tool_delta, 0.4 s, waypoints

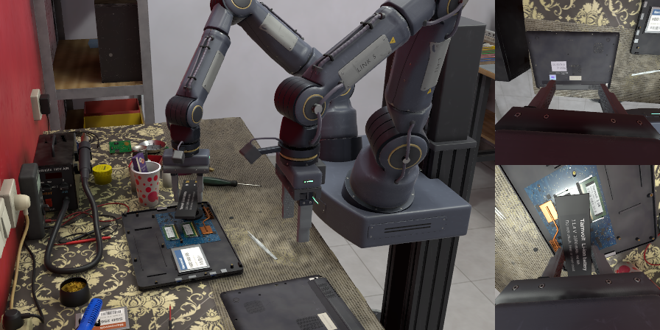R -143 676 1319, 1 100 0, -100 1 1, 47. L 88 514 905, 0 100 0, -24 0 97, 76. Base. Camera 747, 0 41 91, 100 -1 0

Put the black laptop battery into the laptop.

R634558502500499467490 L500500500 B500500500
